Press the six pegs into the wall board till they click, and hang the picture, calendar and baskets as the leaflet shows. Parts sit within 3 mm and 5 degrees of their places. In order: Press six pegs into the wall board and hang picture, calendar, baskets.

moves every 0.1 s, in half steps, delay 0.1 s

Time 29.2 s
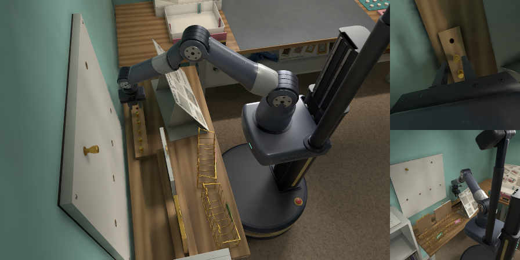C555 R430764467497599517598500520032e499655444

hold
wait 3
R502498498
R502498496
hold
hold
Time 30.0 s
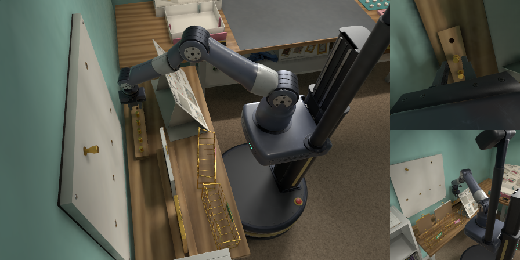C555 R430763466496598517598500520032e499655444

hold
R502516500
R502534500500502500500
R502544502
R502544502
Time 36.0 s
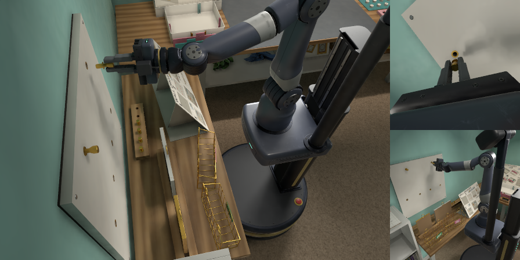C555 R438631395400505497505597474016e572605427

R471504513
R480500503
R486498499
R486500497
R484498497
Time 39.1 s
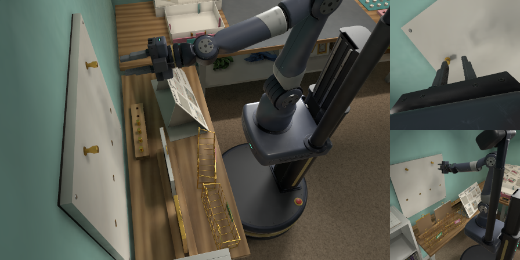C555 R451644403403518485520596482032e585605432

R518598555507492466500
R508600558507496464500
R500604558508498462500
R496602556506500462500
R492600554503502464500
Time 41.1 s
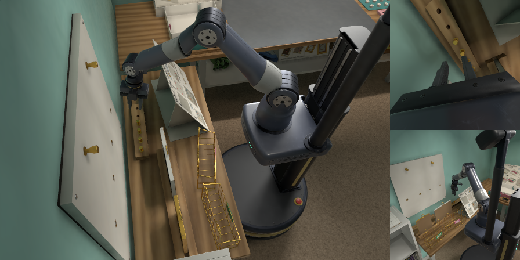C555 R433749452492600496599507493032e507642442

R493584514509500484500
R498562506
R502540502502500498500
R502516500
hold
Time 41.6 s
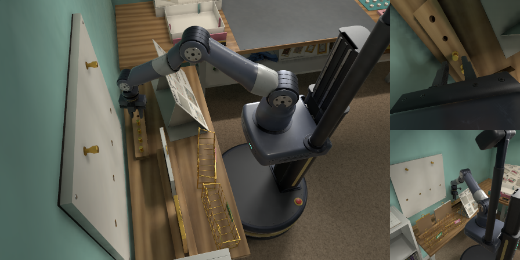C555 R433764453501600500600499493032e499655443

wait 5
R502496500
hold
hold
hold
R502518498
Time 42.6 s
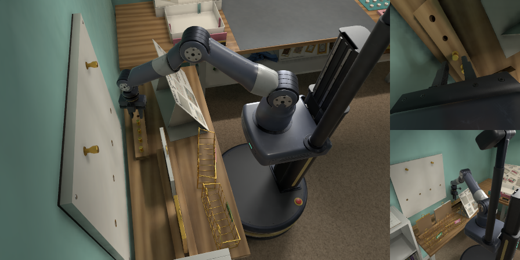C555 R432764453500600500600500493032e499654442

R502534498
R502544500
R502542500
R502534500
R502522500
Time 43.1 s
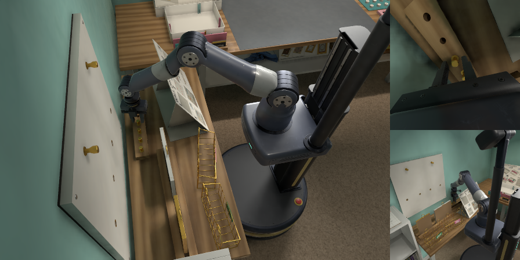C555 R433774453500600500600500493032e496661443

R502510500
hold
hold
R502498500500500500468
hold
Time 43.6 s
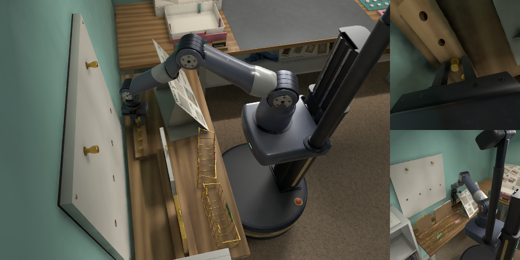C555 R433776453500600500600500493028e496662443

hold
hold
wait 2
R500496500
R502478500
R502454500
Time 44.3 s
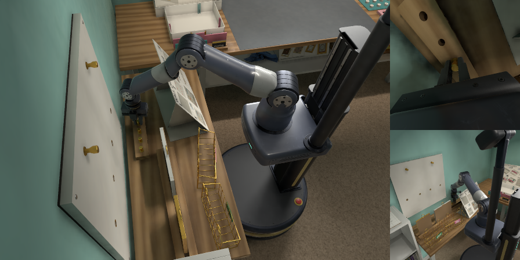C555 R433776453500600500600500493016e497661443

R504428492500500504500
R507408482498498510500
R511402466495496520500
R516406451493496526500
R517412433491496530500
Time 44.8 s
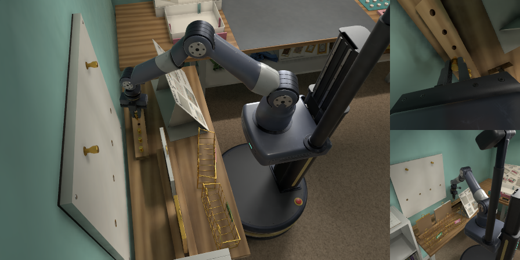C555 R434754448489599498599511495016e508640439

R517422421491492532500
R520432413493490532500
R522440407493490532500
R524450403493490530500
R526458401493490528500
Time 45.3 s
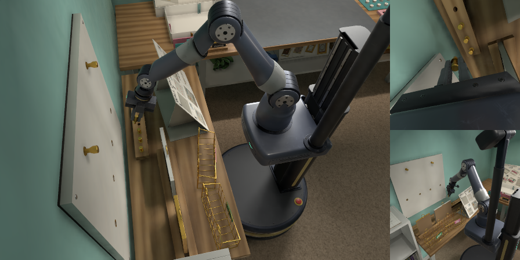C555 R439735424461591489592539501016e526623429

R528464397495488528500
R530468395495488526500
R532474395495488524500
R534478395497486524500
R534482393497486524500
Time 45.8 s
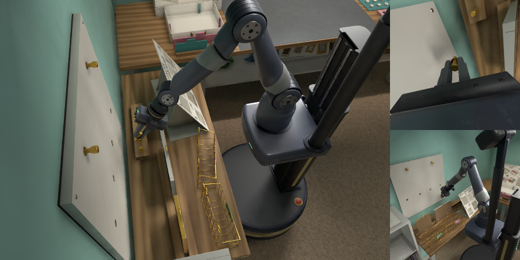C555 R446727396442579480579561508016e536617419

R536484391497486522500
R536482391497486522500
R536480391497488524500
R534480391497488524500
R532478393497488524500
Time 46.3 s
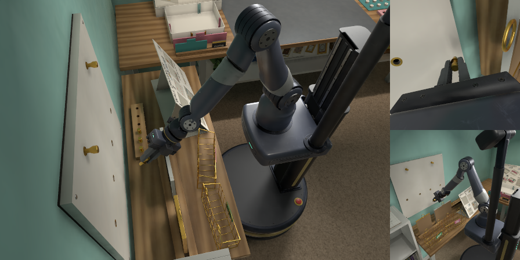C555 R456723367429564471562577515016e542617407

R530474393495490526500
R530472395495492528500
R528470395495494530500
R524464397493498532500
R518460403491504534500
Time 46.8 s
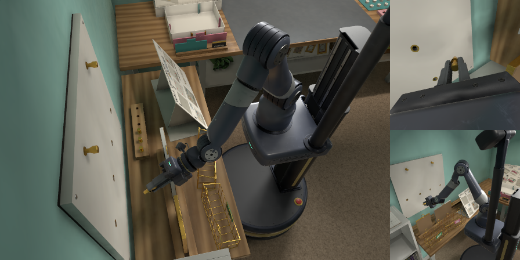C555 R463715338417543464540590516016e546621392

R512460410489508536500
R503460428489512534500
R494462446489516532500
R482466461489520530500
R469472475489522526500
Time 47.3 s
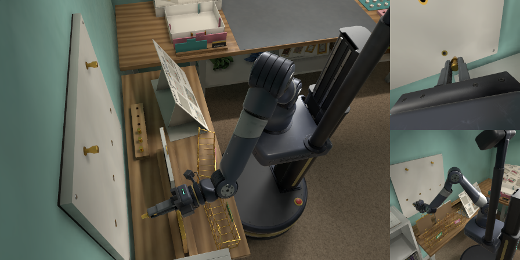C555 R464705317405512471511599505016e547631375

R459482484493516518500
R456490490498506508500
R472494497
R492496502
R502498500500500502500
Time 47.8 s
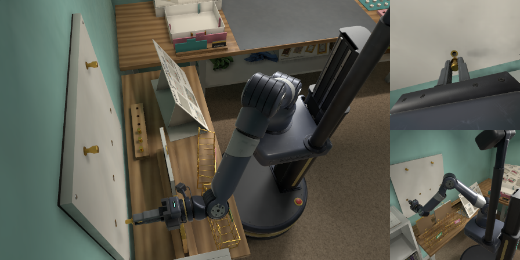C555 R454702313402500480500600500016e543637372

hold
hold
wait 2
R500498504
hold
hold
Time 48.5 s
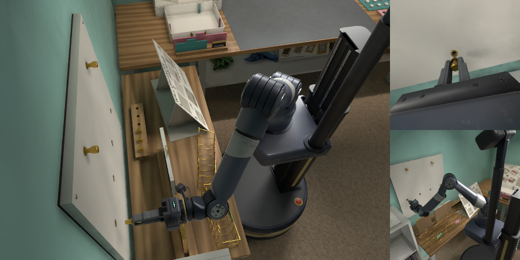C555 R454702313402500481500600500016e542638371

hold
R490496504
R478496501
R476498501
R480498499
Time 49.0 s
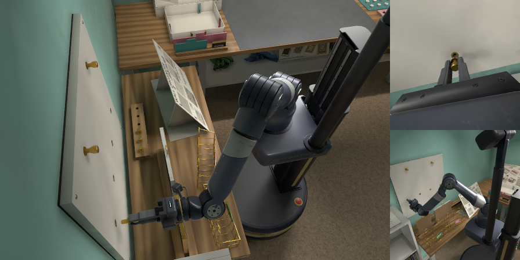C555 R451702313402500481500600500016e541639371

R484496499
R484498499
R484498497
R482498497
R480498499
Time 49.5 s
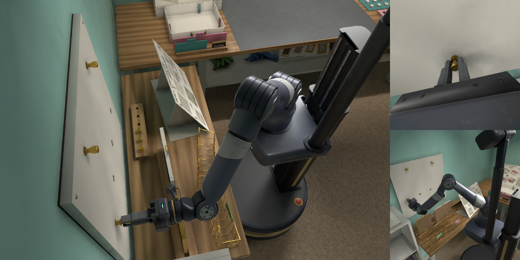C555 R446702312402500481500600501016e538641371

R474498497
R474498497
R470498497
R478498499
R484498501
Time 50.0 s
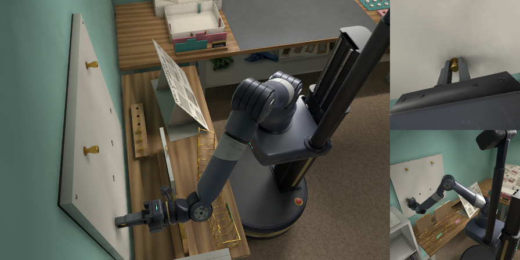C555 R443702311402500480500600500016e537642371

R492498502
R500498504
R500498504
hold
hold
R500498504500502500516
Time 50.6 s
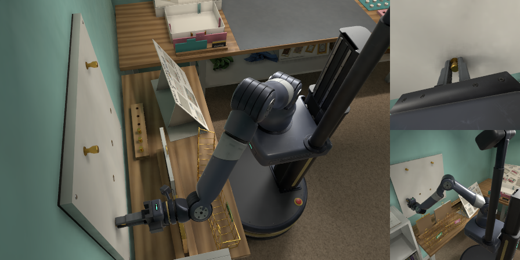C555 R443702311402500480500600500016e537642371

hold
R502498504
hold
R518498505
R542500512
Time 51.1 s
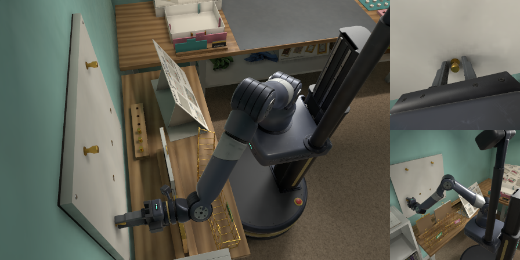C555 R444702312402500481500600501032e537641371

R567500523502498498500
R585500535506496494500
R588504552512492488500
R577508571519488483500
R559514584521484477500
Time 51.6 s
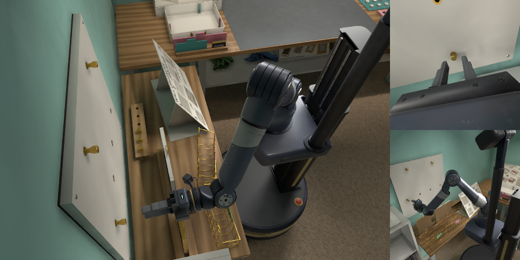C555 R465703323404510475508599510032e548628379

R542520590523484475500
R528526593523486473500
R514528599521488471500
R500528604519490469500
R490530606517492469500
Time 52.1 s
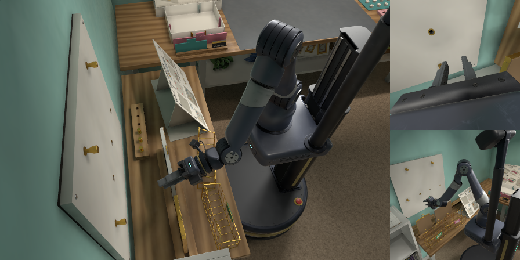C555 R471710348414540468530590531032e552615400

R482530609517494469500
R474528607515496471500
R468526607515498471500
R464524603515498471500
R460524602515496469500
